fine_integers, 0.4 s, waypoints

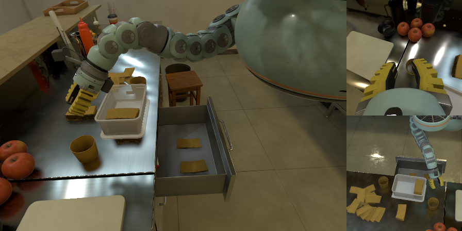R 44 567 429, -34 61 -71, 87 49 0, 33. Camera -386 303 725, 77 0 -63, -3 -100 -5
4378,56725,42870,-12244,-20907,-4999,3257

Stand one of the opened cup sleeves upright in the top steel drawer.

4323,56729,33076,-12246,-20905,-5008,3051
